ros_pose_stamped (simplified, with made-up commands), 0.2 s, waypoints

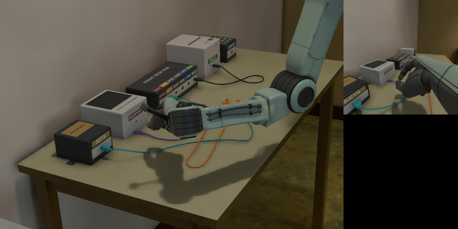R 594 17 93, 51 -48 -72, -40 -87 29, 0, tips 28 62 142, 27 86 146, 7 48 78, -13 45 71. Base. Camera 590 1473 805, -3 -91 -42, -100 6 -5
pose: {position: {x: 0.5942, y: 0.0168, z: 0.0932}, orientation: {x: 0.915, y: -0.149, z: 0.310, w: 0.209}}
gripper: {position: 0.0000}
thumb: {thumb_x: 0.0282, thumb_y: 0.0616, thumb_z: 0.1421}
index: {index_x: 0.0273, index_y: 0.0862, index_z: 0.1462}
middle: {middle_x: 0.0073, middle_y: 0.0485, middle_z: 0.0775}
ring: {ring_x: -0.0134, ring_y: 0.0454, ring_z: 0.0709}
base: {forward: 0.0000, left: 0.0000, turn_left: 0.000}

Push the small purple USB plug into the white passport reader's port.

pose: {position: {x: 0.5966, y: -0.0599, z: 0.0623}, orientation: {x: 0.915, y: -0.175, z: 0.295, w: 0.211}}
thumb: {thumb_x: 0.0278, thumb_y: 0.0600, thumb_z: 0.1433}
index: {index_x: 0.0274, index_y: 0.0926, index_z: 0.1495}
middle: {middle_x: 0.0073, middle_y: 0.0485, middle_z: 0.0774}
ring: {ring_x: -0.0134, ring_y: 0.0454, ring_z: 0.0708}
base: {forward: 0.0001, left: 0.0000, turn_left: 0.001}
